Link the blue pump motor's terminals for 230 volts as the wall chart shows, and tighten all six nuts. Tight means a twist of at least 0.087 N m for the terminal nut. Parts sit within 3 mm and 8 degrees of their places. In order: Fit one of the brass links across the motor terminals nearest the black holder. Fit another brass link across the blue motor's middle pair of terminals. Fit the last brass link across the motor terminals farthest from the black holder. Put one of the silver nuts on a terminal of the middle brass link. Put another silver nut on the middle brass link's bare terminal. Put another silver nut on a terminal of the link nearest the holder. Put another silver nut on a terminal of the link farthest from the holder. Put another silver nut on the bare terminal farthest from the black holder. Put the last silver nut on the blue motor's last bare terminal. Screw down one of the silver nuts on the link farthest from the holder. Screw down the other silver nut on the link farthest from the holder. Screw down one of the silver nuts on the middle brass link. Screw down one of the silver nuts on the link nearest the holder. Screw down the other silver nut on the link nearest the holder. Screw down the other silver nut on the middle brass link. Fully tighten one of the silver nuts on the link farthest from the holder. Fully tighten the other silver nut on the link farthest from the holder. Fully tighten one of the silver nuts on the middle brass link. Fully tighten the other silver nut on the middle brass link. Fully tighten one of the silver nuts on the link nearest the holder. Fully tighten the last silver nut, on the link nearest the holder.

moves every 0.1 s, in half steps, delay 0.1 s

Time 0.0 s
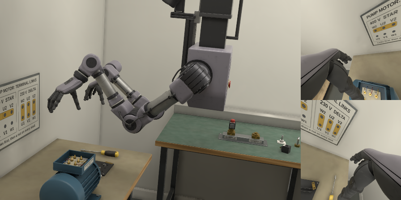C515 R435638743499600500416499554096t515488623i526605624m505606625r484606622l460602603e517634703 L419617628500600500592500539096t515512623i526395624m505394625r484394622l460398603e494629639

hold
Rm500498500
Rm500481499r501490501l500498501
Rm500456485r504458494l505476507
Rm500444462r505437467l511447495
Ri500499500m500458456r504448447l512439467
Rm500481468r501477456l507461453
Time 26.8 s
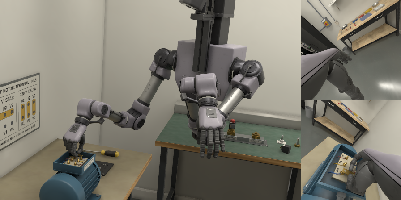C515 R432671629500600500460500408003t516533608i522556610m505545564r488542558l473539552e492650707 L552617541500600500495500600096t515512623i526395624m505394625r484394622l460398603e568629615

hold
R500502500
R500502500
R500502500
R500502500
hold
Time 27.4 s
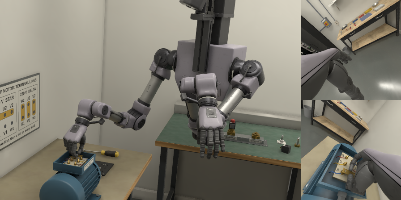C515 R433671629500600500459500409003t516533608i522556610m505545564r488542558l473539552e492650707 L552617541500600500495500600096t515512623i526395624m505394625r484394622l460398603e568629615

R498502498
hold
hold
R500500500
hold
R500500502
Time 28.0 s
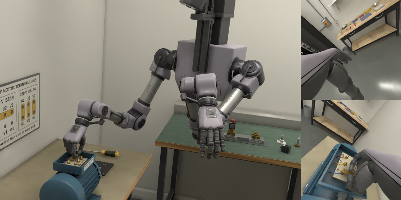C515 R432672629500600500459500409003t516533608i522556610m505545564r488542558l473539552e492650707 L552617541500600500495500600096t515512623i526395624m505394625r484394622l460398603e568629615

hold
R498502502
R498502500
R498500498
Rt500504499i500496497r500501499l500501500
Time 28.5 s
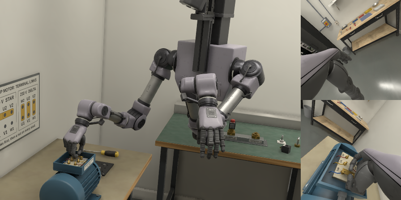C515 R432672629500600500459500409003t516533608i522556610m505545564r488542558l473539552e492650707 L552617541500600500495500600096t515512623i526395624m505394625r484394622l460398603e568629615

R500500498
hold
R502500500
hold
R500502502
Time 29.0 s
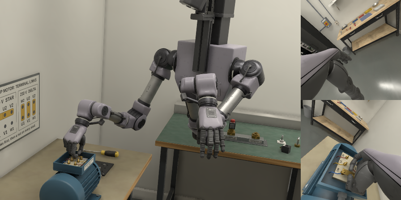C515 R432672628500600500459500409003t515532609i522555609m505545564r488543557l472540552e492650707 L552617541500600500495500600096t515512623i526395624m505394625r484394622l460398603e568629615

R500504502
R500506500
R500508500
R500508500
R500508500
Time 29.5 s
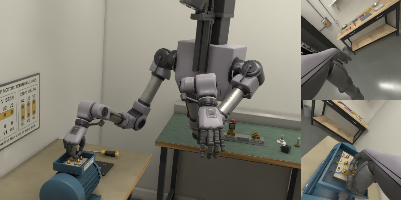C515 R432673629500600500459500409003t515532609i522555609m505545564r488543557l472540552e493650707 L552617541500600500495500600096t515512623i526395624m505394625r484394622l460398603e568629615

R500508500i500497499
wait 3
Rt500502499i500499499
Rt500499500i500499500
Ri500501500
hold
Rt500498500i500502500
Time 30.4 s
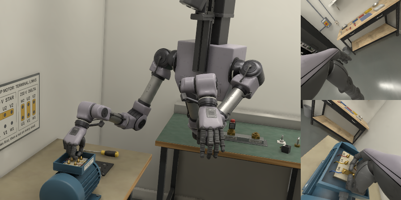C515 R432674628500600500459500409003t515532608i522556609m505545564r488543557l472540552e493650707 L552617541500600500495500600096t515512623i526395624m505394625r484394622l460398603e568629615

Ri500502500
Rt500496500i500502500
hold
Rt500496501
Rt500496501
hold
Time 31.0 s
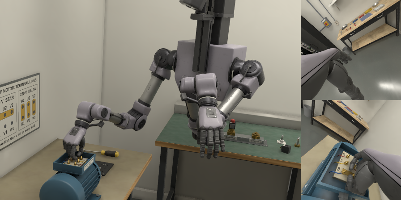C515 R432674628500600500459500409006t515530608i522558609m505545564r488543557l472540552e493650707 L552617541500600500495500600096t515512623i526395624m505394625r484394622l460398603e568629615

Rt500496501
R501500504t500495501
R503498505
R503486505t500491500i500504500m500500501r500500501l500500501
R501470504i501506500m500499505r500498504l500498504
R500466512495502505500t500492500m500500506r500498506l500499504
R500474526488502512500t500502500m500500506r500498507l500499504
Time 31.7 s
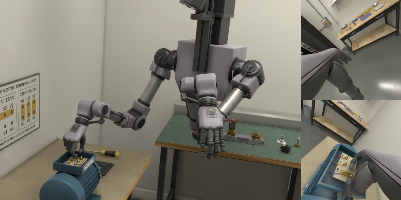C515 R432670629500600500459500409016t515523608i522563609m505544567r488541559l473539555e492650707 L552617541500600500495500600096t515512623i526395624m505394625r484394622l460398603e568629615

R502490551483502519500t500506500m500500505l500499503
R500504575479502527500r500500503l500499503
R499516591479504531500
R500524595481504531500m500500501r500500501
R500528595483504532500
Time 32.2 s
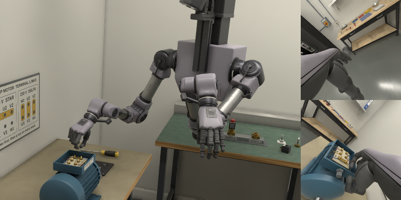C515 R431669646478596484459475412012t515528608i522564609m505544573r489540566l473538559e495650736 L552617542500600500495500600096t515512623i526395624m505394625r484394622l460398603e568629615

R500532595486504532500
R499536593494504525500
R499540591499504516500
R496542586507504507500
R496546583512504500500
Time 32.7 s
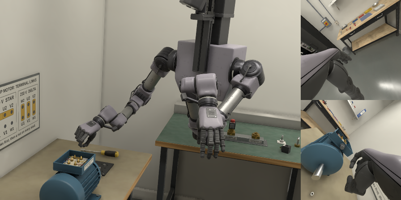C515 R431678671457588479463461416011t516528608i522564609m505544574r489540566l473538559e499635770 L552617541500600500495500600096t515512623i526395624m505394625r484394622l460398603e568629615

R495550580515504492500
R493556578519506485500
R492560572519506483500
R493568568517506481500
R494572558516506478500
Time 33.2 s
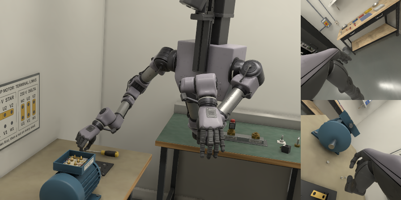C515 R429693692465594494456479413011t516528608i522564609m505544574r489540566l473538559e493621780 L552617541500600500495500600096t515512623i526395624m505394625r484394622l460398603e568629615

R495578544514506478500
R496574526511504482500
R498564510506502487500
R500540502
R500516500502500498500
